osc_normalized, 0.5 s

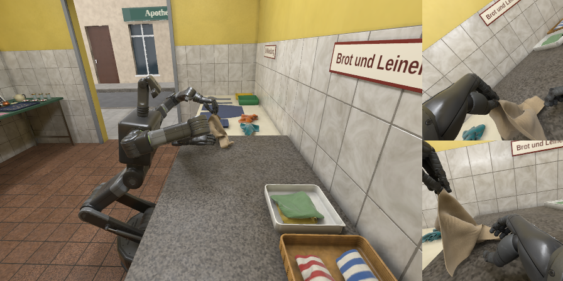R 434 101 54, 60 61 -52, 80 -42 43, 44, tips 15 17 124, 21 76 125, 4 76 125, -12 77 122, -28 79 109. L 474 203 202, 45 -20 -87, -79 35 -50, 0, tips 15 -41 125, 22 -51 126, 5 -47 126, -12 -47 122, -28 -48 109. Base. Camera 421 -1137 604, 1 91 -41, 100 -3 -3

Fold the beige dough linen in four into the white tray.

[-0.167, -0.130, 0.019, 0.049, 0.026, 0.284, 0.08, 0.000, 0.000, 0.000, 0.000, 0.000, 0.000, 0.000, 0.000, 0.000, 0.000, 0.000, 0.000, 0.000, 0.000, 0.000, -0.067, -0.160, 0.012, -0.002, -0.001, 0.267, 0.99, 0.000, 0.000, 0.000, 0.000, 0.000, 0.000, 0.000, 0.000, 0.000, 0.000, 0.000, 0.000, 0.000, 0.000, 0.000, 0.000, 0.000, 0.000]
